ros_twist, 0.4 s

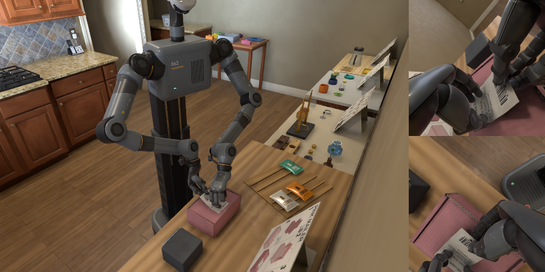R 415 -119 112, 86 20 -47, -41 -27 -87, 0, tips 17 38 124, 24 53 124, 6 52 125, -13 41 61. L 483 -90 103, 21 4 -98, -45 89 -6, 32, tips 16 -23 124, 26 -71 125, 6 -71 124, -13 -40 66. Base. Camera 1124 -607 971, -69 48 -54, 58 82 -2

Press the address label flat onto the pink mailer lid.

right_twist: {linear: {x: 0.003, y: 0.003, z: 0.007}, angular: {x: 0.00, y: 0.00, z: 0.00}}
right_gripper: {position: 0.008}
right_thumb: {thumb_x: 0.001, thumb_y: -0.016, thumb_z: -0.001}
right_index: {index_x: 0.002, index_y: 0.021, index_z: 0.000}
right_middle: {middle_x: 0.000, middle_y: 0.022, middle_z: -0.001}
right_ring: {ring_x: 0.000, ring_y: 0.000, ring_z: 0.003}
left_twist: {linear: {x: 0.000, y: 0.000, z: 0.000}, angular: {x: 0.00, y: 0.00, z: 0.00}}
left_gripper: {position: 0.033}
left_thumb: {thumb_x: 0.000, thumb_y: 0.000, thumb_z: 0.000}
left_index: {index_x: 0.000, index_y: 0.000, index_z: 0.000}
left_middle: {middle_x: 0.000, middle_y: 0.000, middle_z: 0.000}
left_ring: {ring_x: 0.000, ring_y: 0.000, ring_z: 0.000}
cmd_vel: {linear: {x: 0.000, y: 0.000}, angular: {z: 0.000}}
